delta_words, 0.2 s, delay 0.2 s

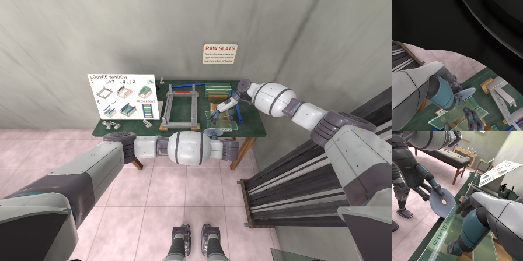R 176 676 562, -1 98 -20, -100 -3 -9, 87, tips 20 4 153, 34 111 155, 9 111 154. L 105 667 446, -3 25 97, 7 -97 25, 1, tips 19 -46 153, 33 -66 154, 6 -69 155. Base. Head 0 54. Camera 727, 0 81 58, 100 0 0

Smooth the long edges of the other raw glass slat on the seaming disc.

R right 2 down 26 near 3 tipnear 1 ccw 1 close 14t494506499i500500500m500503502 L right 33 down 1 away 6 tipaway 1 ccw 1 close 1t502471488i498511495m502520489
